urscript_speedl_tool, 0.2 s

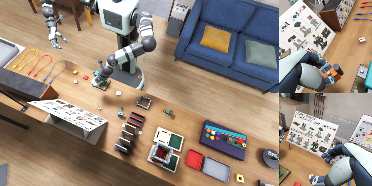R -469 834 767, 53 82 -22, -40 1 -92, 45, tips 13 10 104, 20 68 105, 5 68 105, -8 34 55. L -235 968 558, -5 94 35, 77 -18 61, 14, tips 12 -25 104, 19 -51 105, 4 -52 105, -8 -36 47. Base. Camera 1154, 5 89 45, 100 -6 0

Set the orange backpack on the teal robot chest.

speedl(in_tool([0.000, 0.000, 0.000, 0.00, 0.00, 0.00]), a=5) # right
rq_move(111) # right
set_thumb([0.000, 0.000, 0.000]) # right
set_index([0.000, 0.000, 0.000]) # right
set_middle([0.000, 0.000, 0.000]) # right
set_ring([0.000, 0.000, 0.000]) # right
speedl(in_tool([0.080, 0.019, -0.007, 0.19, 0.12, -0.61]), a=5) # left
rq_move(255) # left
set_thumb([0.000, 0.000, 0.000]) # left
set_index([0.000, 0.000, 0.000]) # left
set_middle([0.000, 0.000, 0.000]) # left
set_ring([0.000, 0.000, 0.000]) # left
set_base([0.000, 0.000, 0.00])
